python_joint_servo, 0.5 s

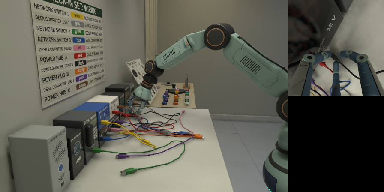R joints 24 32 78 24 38 140, 624 -234 30, 42 1 -91, -91 0 -42, 27, tips 0 -22 147, 19 11 146, -18 11 146. Torso joints 115. Base. Camera 354 903 381, 18 -96 -22, -98 -19 -1
arm.servo_j([0.427, 0.565, 1.356, 0.427, 0.668, 2.447])
arm.gripper.move(0.027)
arm.move_thumb(0.000, -0.022, 0.147)
arm.move_index(0.019, 0.011, 0.146)
arm.move_middle(-0.018, 0.011, 0.146)
torso.move(0.115)
base.move(0.000, 0.000, 0.000)

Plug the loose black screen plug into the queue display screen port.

arm.servo_j([0.409, 0.551, 1.377, 0.416, 0.655, 2.468])
arm.move_thumb(0.000, -0.021, 0.147)
arm.move_middle(-0.018, 0.009, 0.146)
